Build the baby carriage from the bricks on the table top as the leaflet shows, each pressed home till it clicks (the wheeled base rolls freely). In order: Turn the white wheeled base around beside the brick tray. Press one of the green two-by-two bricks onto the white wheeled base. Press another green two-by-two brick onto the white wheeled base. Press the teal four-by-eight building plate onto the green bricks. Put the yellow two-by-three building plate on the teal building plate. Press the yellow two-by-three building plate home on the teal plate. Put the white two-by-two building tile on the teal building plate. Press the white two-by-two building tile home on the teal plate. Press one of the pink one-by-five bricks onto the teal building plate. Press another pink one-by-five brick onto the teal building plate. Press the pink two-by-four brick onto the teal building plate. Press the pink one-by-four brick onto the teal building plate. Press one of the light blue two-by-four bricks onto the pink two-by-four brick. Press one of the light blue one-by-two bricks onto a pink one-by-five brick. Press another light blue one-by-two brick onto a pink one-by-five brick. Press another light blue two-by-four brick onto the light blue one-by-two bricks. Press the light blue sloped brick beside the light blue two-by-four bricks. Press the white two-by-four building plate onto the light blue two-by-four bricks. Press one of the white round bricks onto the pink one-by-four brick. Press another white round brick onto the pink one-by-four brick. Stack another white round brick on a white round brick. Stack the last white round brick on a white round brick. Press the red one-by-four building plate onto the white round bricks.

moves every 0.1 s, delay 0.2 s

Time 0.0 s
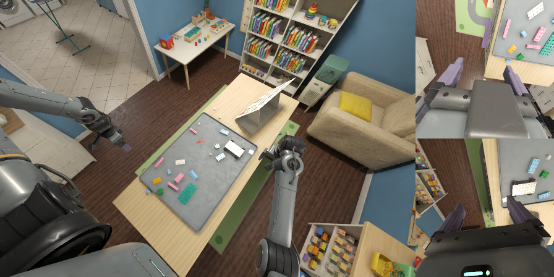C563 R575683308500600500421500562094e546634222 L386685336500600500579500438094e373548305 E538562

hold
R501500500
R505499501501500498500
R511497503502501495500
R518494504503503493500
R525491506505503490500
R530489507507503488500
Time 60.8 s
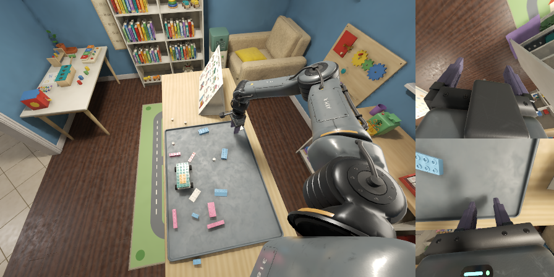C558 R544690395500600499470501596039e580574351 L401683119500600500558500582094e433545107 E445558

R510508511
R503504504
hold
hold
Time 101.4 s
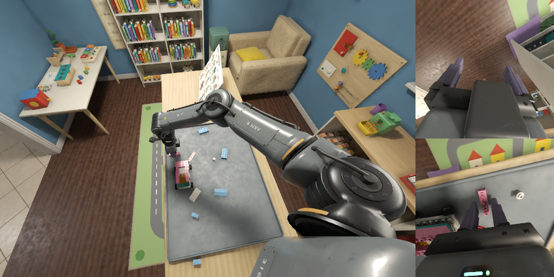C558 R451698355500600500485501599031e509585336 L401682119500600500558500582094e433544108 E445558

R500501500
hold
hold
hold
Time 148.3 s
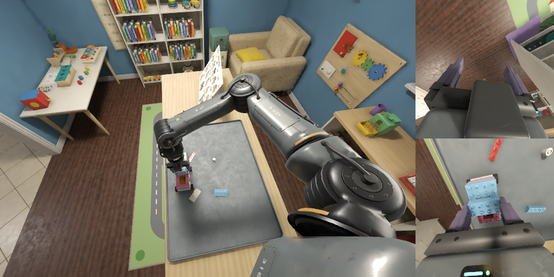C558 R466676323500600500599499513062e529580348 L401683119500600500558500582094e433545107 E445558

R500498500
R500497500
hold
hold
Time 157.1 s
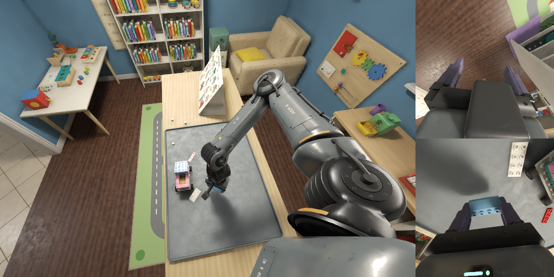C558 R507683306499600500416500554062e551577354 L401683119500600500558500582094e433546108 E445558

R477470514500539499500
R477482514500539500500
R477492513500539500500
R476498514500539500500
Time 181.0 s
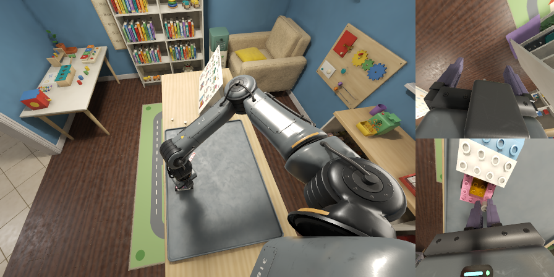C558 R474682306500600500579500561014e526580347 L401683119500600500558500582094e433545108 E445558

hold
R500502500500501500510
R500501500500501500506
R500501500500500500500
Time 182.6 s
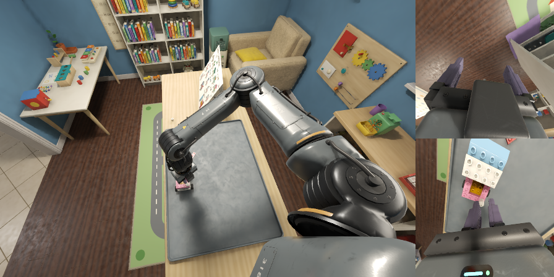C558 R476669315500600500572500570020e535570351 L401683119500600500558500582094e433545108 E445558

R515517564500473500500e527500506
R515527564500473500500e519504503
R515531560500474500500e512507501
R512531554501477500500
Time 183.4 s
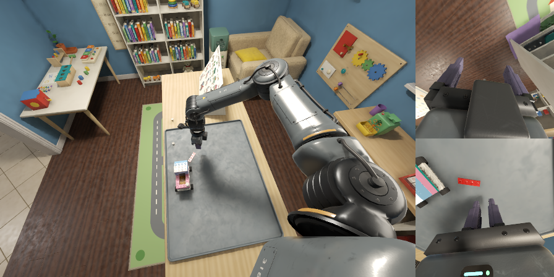C558 R488686362500600500512500599020e547574353 L401683119500600500558500582094e433545108 E445558

R499503500501500500500
hold
hold
hold
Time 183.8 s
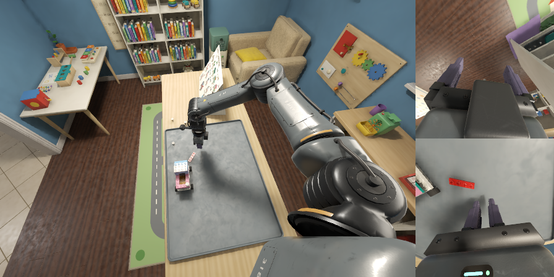C558 R488689364500600500509500600020e546575353 L401683119500600500558500582094e433545108 E445558

B502497504
B508490518
B516480536
B523472551
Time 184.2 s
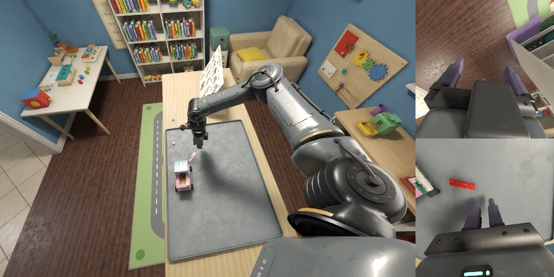C558 R484693360500600500508500600020e543579351 L401687114500600500556500583094e433549104 E445558

B527468558
B527468558
B523472551
B516480537
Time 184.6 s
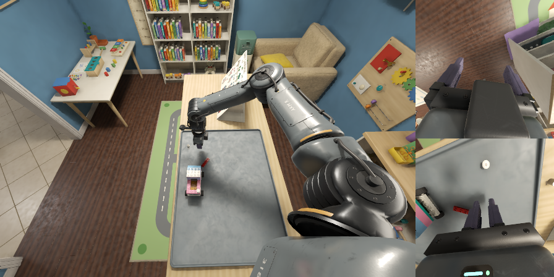C558 R482690358500600500503500600020e540576352 L411684108500600500552500585094e443547099 E445558

B508490518
hold
hold
hold
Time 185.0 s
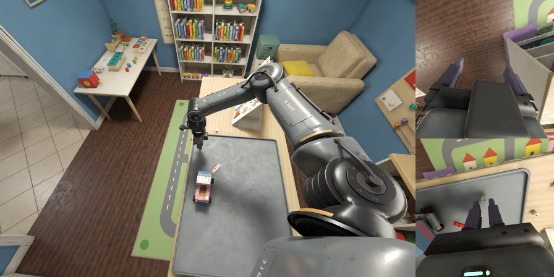C558 R489693359500600500508500600020e547579349 L404687114500600500557500582094e436550103 E445558

hold
hold
hold
R500502500500500500511
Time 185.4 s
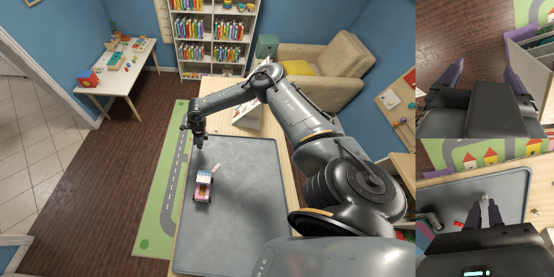C558 R488692358500600500509500600020e547578348 L403686113500600500557500582094e434549102 E445558

R499505500
R499509500
R500511500
R501509500
R500506500
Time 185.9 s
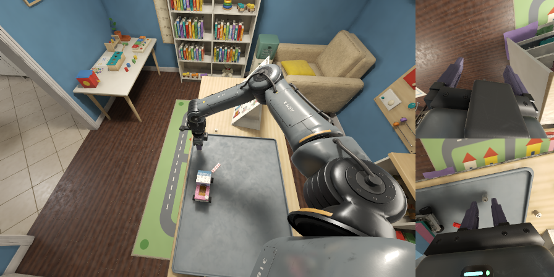C558 R488695358500600500509500600031e545580348 L403686113500600500557500582094e434549102 E445558

hold
R500501500
hold
hold
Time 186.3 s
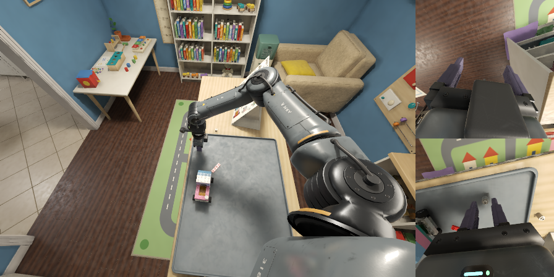C558 R488697358500600500509500600031e545581348 L403686113500600500557500582094e434549102 E445558

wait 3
R500505501
R500511501
R500516500
R500516500499499500469
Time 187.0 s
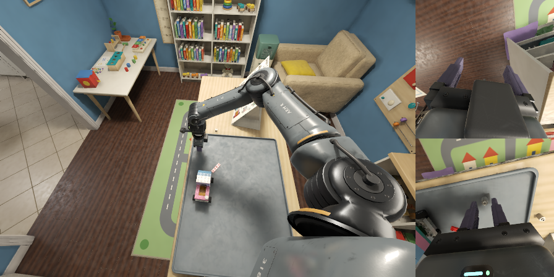C558 R488700358500600500509500600031e544582347 L403686113500600500557500582094e434549102 E445558

R500511500
R500505500500500500500
hold
hold
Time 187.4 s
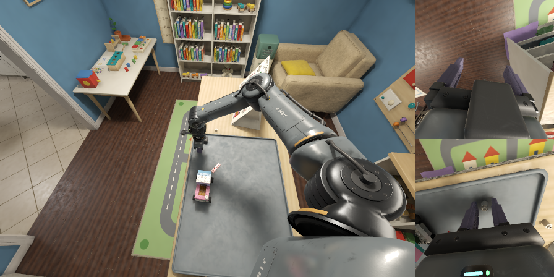C558 R488705358500600499508501600031e542585346 L403686113500600500557500582094e434549102 E445558

hold
hold
hold
hold
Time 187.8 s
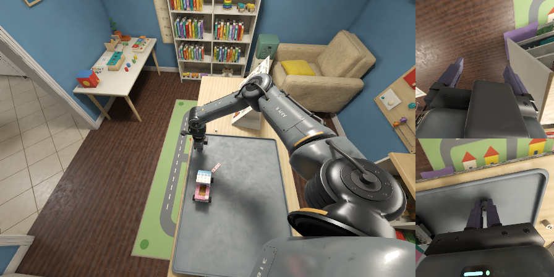C558 R488705358500600499508501600014e542585346 L403686113500600500557500582094e434549102 E445558

hold
hold
R500500499
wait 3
R500497500
R500493499
R500483495500501500500
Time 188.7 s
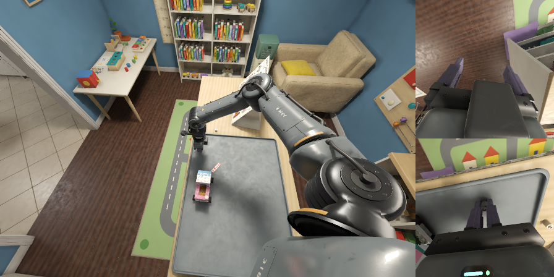C558 R488704358500600499508501600014e542585346 L403686113500600500557500582094e434549102 E445558

R500472488500503500500
R499462473500507500500
R499457457500510500500
R499455445500512499500e510479503
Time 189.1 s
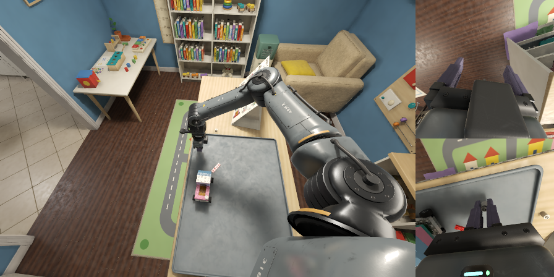C558 R488692352500600500514500599014e548579348 L403686113500600500557500582094e434549102 E445558

R499455439499514499500
R498459437499515499500
R498467436499515499500
R498480435500515499500
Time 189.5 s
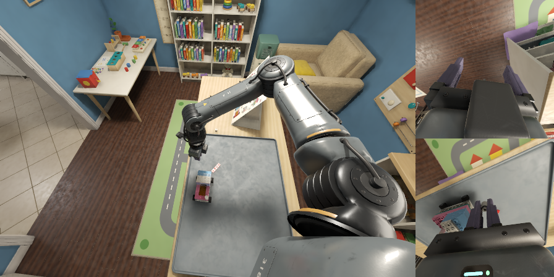C558 R487673326499600500533500594014e549572349 L403686113500600500557500582094e434549102 E445558

R498495436500514499500e463503493
R499510440499513499500e460510490
R499520449499512500500e462517487
R499523464500508500500
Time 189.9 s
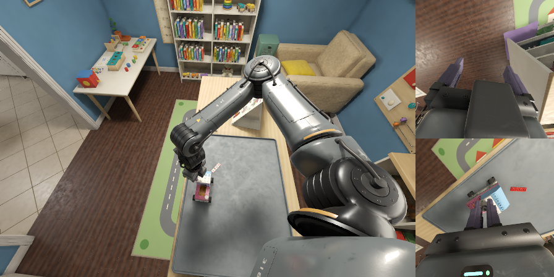C558 R487670299500600500553500585014e535573346 L403686113500600500557500582094e434549102 E445558

R500521479500505500500
R500514491
R500508498
hold
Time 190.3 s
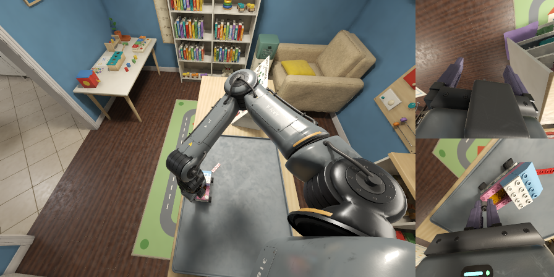C558 R487678288500600500560500580014e526580342 L403686113500600500557500582094e434549102 E445558

hold
hold
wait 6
R500507499
R500513498
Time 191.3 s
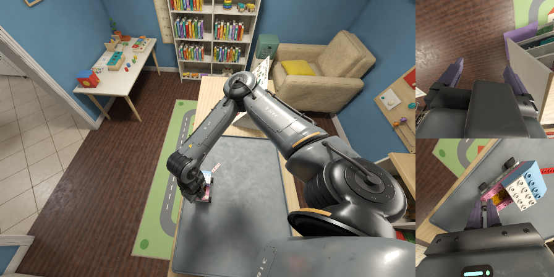C558 R486679288500600500560500580014e526581342 L403686113500600500557500582094e434549102 E445558

R500512498
R500508500
R500505501
R500503500
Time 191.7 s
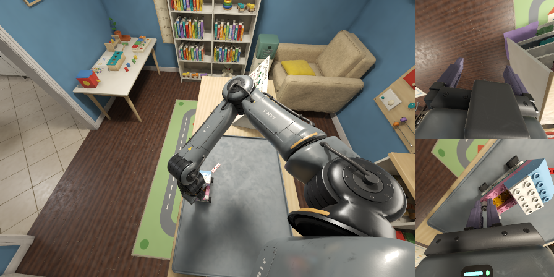C558 R486684287500600500560500580014e525584341 L403686113500600500557500582094e434549102 E445558

R500502500
R500502500
hold
hold
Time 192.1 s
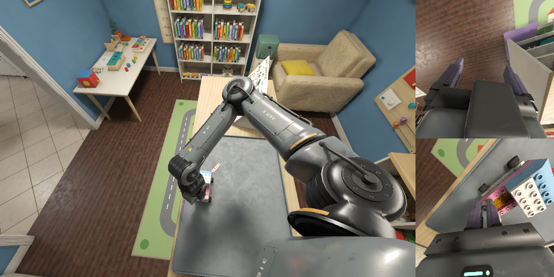C558 R486685287500600500560500580014e525584341 L403686113500600500557500582094e434549102 E445558

hold
R500503500
R500504500
R500503499
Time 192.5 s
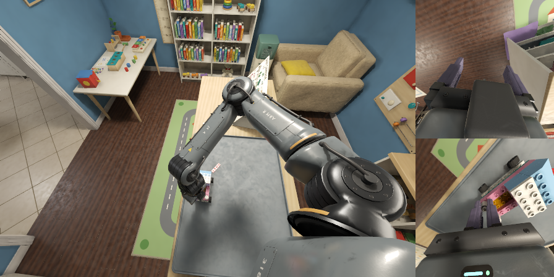C558 R486685287500600500560500580014e525585341 L403686113500600500557500582094e434549102 E445558

hold
R500502500
hold
hold
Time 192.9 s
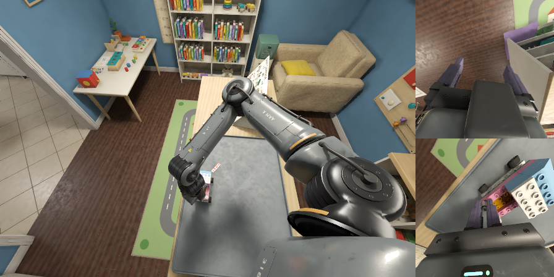C558 R486686287500600500560500580014e525585341 L403686113500600500557500582094e434549102 E445558

R500501500500500500510
R500501499500500500506
hold
R500501500
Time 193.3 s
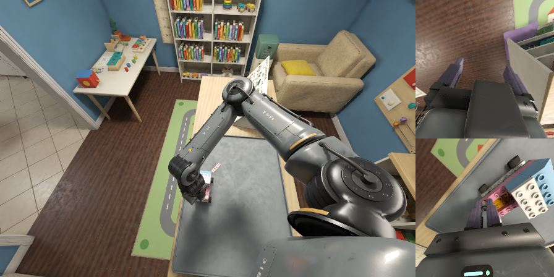C558 R486686287500600500560500580014e525585341 L403686113500600500557500582094e434549102 E445558

hold
hold
hold
hold
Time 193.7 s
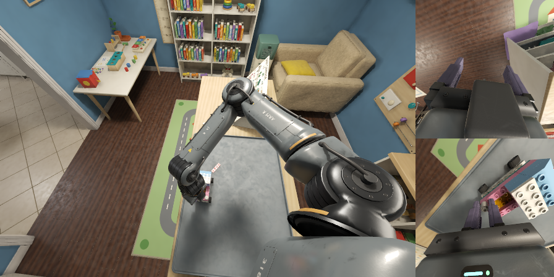C558 R486686287500600500560500580020e525585341 L403686113500600500557500582094e434549102 E445558

hold
R500497500
R500491501500500500511
R501481503
R502472509500499500500
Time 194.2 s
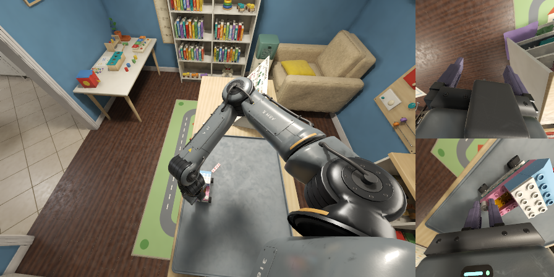C558 R486684287500600500560500580020e525584341 L403686113500600500557500582094e434549102 E445558

R506469523500496500500
R510471538500494500500
R514480552500492500500e547478514
R515491559500491499500
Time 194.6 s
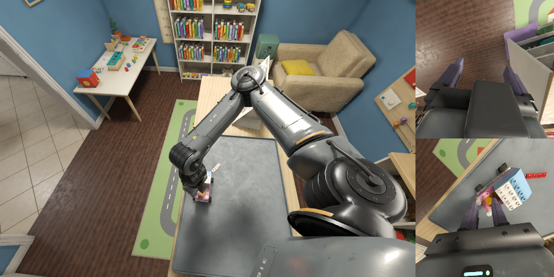C558 R489671297500600500556500583031e536575346 L403686113500600500557500582094e434549102 E445558

R515497562500491500500
R516500563500491500500
R517505563500490500500
R516511563500490500500
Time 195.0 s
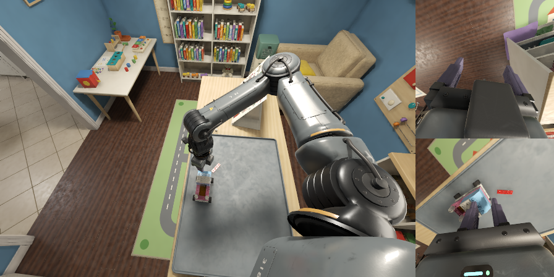C558 R496669324500600499544501590031e558571350 L403686113500600500557500582094e434548102 E445558

R516519563501490500500e518501499
R516526563501490500500
R516530563501491500500
R516533562501491500500
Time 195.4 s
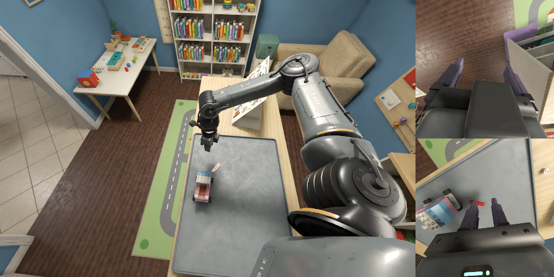C558 R503677352500600499530501595031e567572349 L403686113500600500557500582094e434549102 E445558

R515534563501490501500
R515533561500490501500
R513529554501491500500
R510524545501493500500
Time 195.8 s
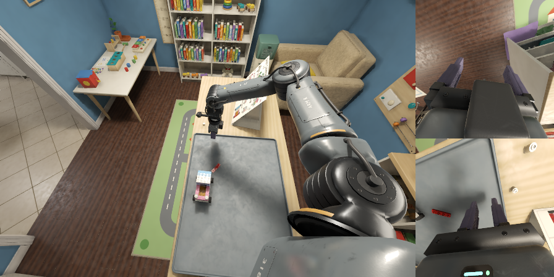C558 R510692380500600499516501599031e561578349 L403686113500600500557500582094e434549102 E445558

R506515529501496500500
R502508514501498500500
hold
R499501500
